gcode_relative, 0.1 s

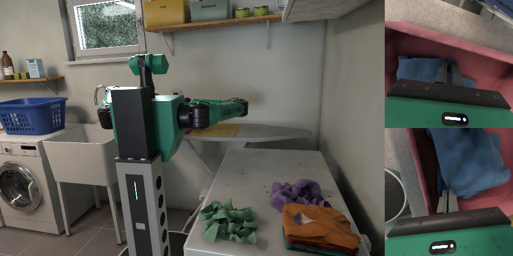R 575 3 58, 29 28 -91, 95 -2 30, 2. L 655 148 47, 0 0 -100, 100 9 0, 9. Base. Camera -1154 -558 551, 93 26 -26, 25 -97 -6

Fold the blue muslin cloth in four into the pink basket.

T2 G91 G1 X0.1 Y-0.8 Z5.0 A0.0 B0.0 C0.0 S4.6
